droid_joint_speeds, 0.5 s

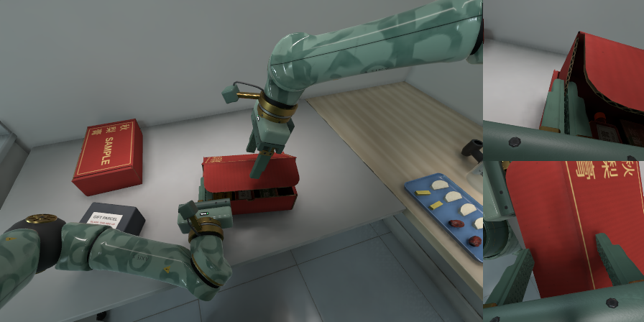R joints 122 19 -120 97 141 -65 -14, 461 -27 203, -7 26 -96, 100 7 -5, 71. L joints 55 25 -102 118 10 -135 150, 458 89 120, 99 13 -9, 13 -99 3, 2. Torso joints 332. Base. Head 0 48. Camera 147 0 546, 67 0 -74, 0 -100 0

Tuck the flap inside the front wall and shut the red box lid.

[-0.09, -0.28, 0.06, -0.17, -0.04, 0.05, 0.13, 0.36, 0.00, 0.00, 0.00, 0.00, 0.00, 0.00, 0.00, 1.00, 0.000, 0.000, 0.000, 0.000, 0.00, 0.00]
